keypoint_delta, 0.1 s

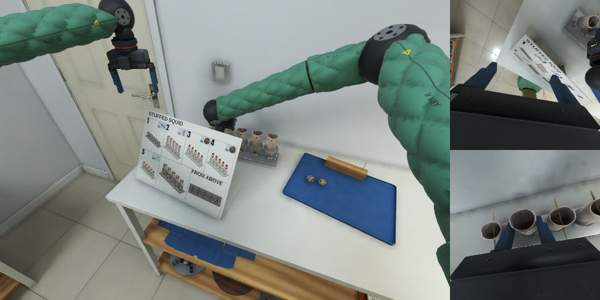R 12 505 785, 23 73 64, 94 0 -34, 44. L -296 267 653, 0 100 0, 100 0 0, 110. Base. Camera 641, 0 63 77, 100 0 0

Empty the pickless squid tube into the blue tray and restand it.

R500508500509499497490499504 L500500500500500500500500500
